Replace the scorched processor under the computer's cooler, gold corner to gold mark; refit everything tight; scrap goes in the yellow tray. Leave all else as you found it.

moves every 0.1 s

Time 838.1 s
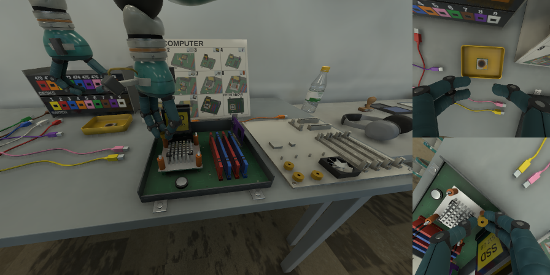C533 R476542318500600500421500562011t500486645i512512646m488513646e547469299 L417527352498600508598500520033t500526630i512476631m488475631e404467273 E492533

R501500501500447499500i500502499m500502499
R501500501500440500500
R500500501500440500500e500498500
R500500501500439499500t500501500
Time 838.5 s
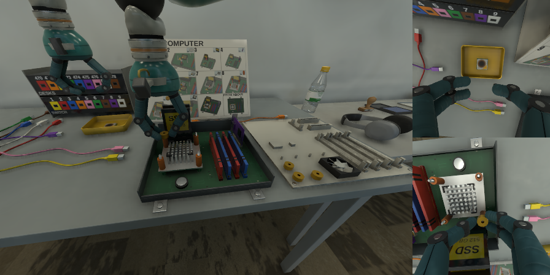C533 R476542318500600500402500480015t500483645i512515646m488515645e547470299 L417527352498600509598500520033t500526630i512476631m488475631e403467273 E492533

R499500501500451499500t500503501i500497501m500498501
R500501500500474500500i500497501
R500500500500492500500t500499501i500497501m500497501
Rt500501500i500499500m500501500
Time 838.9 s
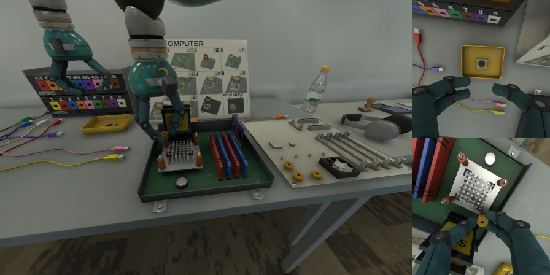C533 R476542318500600500421500438013t500484646i512514647m488515647e547470299 L417527352498600509598500520033t500526630i512476631m488475631e404467273 E492533

R500500500500512500500t500507497i500496498m500496498
R500500500500536500500t500514494i500491496m500492496e500498500
R500500499500553501500t500515493i500490495m500489496
R500500499500559501500t500511495i500492497m500492497
